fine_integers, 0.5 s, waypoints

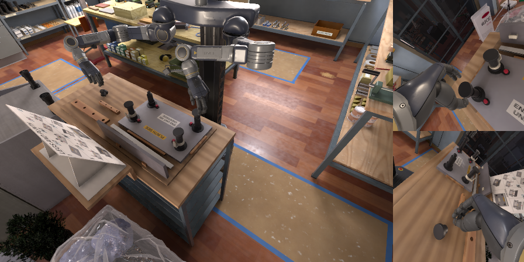R 443 -472 976, 0 0 -100, 23 97 0, 0, tips 15 40 124, 24 52 126, 6 52 125, -10 40 66, -21 39 60. L 432 177 1030, 0 0 -100, -54 -84 0, 59, tips 15 -10 125, 24 -83 126, 6 -84 125, -10 -41 66, -21 -40 59. Base. Camera 1001 509 1605, -57 -34 -75, -48 88 -4
44272,-47236,97623,3714,31177,-18,0,1519,4033,12432,2414,5158,12562,620,5202,12535,-987,4007,6609,-2118,3863,5966,43156,17745,103007,-30124,8843,41,5860,1533,-1009,12451,2422,-8330,12560,616,-8408,12503,-993,-4052,6596,-2117,-3957,5921,0,0,0

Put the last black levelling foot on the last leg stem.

43703,-47730,97165,2216,30354,246,5948,1520,810,12451,2370,8554,12546,625,8534,12530,-997,4012,6578,-2092,3866,5969,43160,17751,103005,-30125,8843,41,5903,1539,-980,12451,2420,-8321,12557,614,-8426,12506,-996,-4055,6612,-2087,-3959,5921,12,4,0
